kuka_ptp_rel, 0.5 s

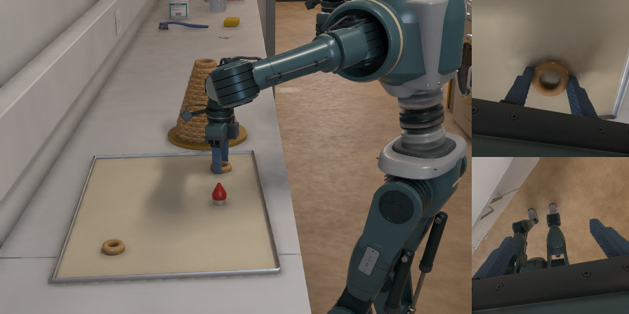R joints 98 50 -82 133 -77 97 -96, 314 -161 222, 0 0 -100, 0 -100 0, 110. L joints 72 65 -94 114 -106 75 71, 385 290 18, 0 0 -100, 33 -94 0, 50. Torso joints 483. Base. Camera -583 1612 689, 53 -76 -37, -82 -57 -1

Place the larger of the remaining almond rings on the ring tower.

L: PTP_REL {A1 4.13, A2 1.67, A3 3.37, A4 3.07, A5 4.58, A6 5.89, A7 -0.10}
L: GRIP(47.2)
